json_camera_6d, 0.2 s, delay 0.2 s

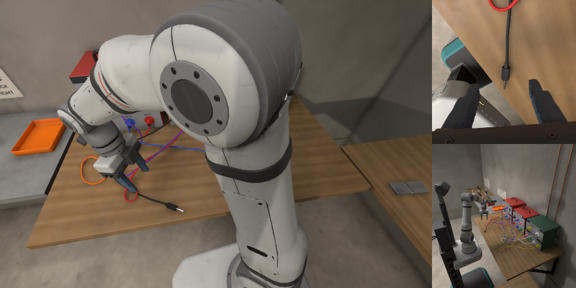R -219 95 555, 23 71 67, 24 -71 66, 58. Base. Head -15 47. Camera 624, 0 -69 -73
{"arm": {"position": [-0.219, 0.095, 0.555], "rotation": [-0.942, -0.003, 0.334, 0.238, -0.708, 0.665], "gripper": 0.058}, "base": [0.000, 0.000, 0.000], "head": [-0.256, 0.815]}

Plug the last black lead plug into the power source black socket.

{"arm": {"position": [-0.208, 0.112, 0.569], "rotation": [-0.931, 0.030, 0.364, 0.237, -0.709, 0.665], "gripper": 0.038}, "base": [0.000, 0.000, 0.000], "head": [-0.255, 0.815]}
